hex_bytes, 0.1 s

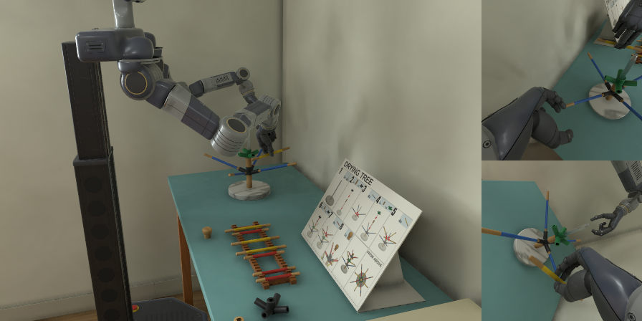R 99 502 1581, 31 95 7, -36 5 93, 6, tips 15 35 124, 24 56 125, 6 56 125, -10 42 56, -22 42 51. L 41 473 1914, -27 93 -24, -93 -19 32, 43, tips 15 -18 125, 24 -76 125, 6 -76 125, -10 -40 66, -21 -39 60. Base. Camera 718, -1 32 95, 100 3 0

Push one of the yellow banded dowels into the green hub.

72D8C47E07D97CB7E7FFF8008008008008008008008008008008008008008008008008008008008008008DC800800800800800800800800800800800800800800800800800800
